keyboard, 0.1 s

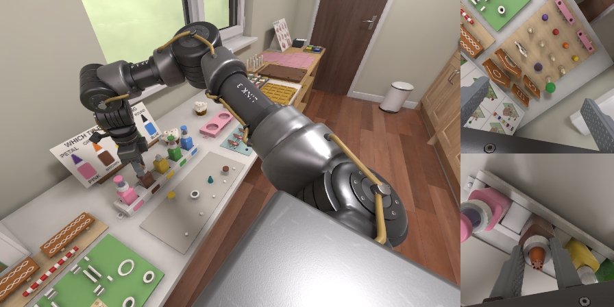R -296 454 433, 0 100 0, -29 0 96, 31. L -490 222 -111, 0 100 -1, 15 -1 -99, 110. Base. Camera 554, 0 67 75, 100 0 0

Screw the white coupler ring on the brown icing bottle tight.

R> e12 x6
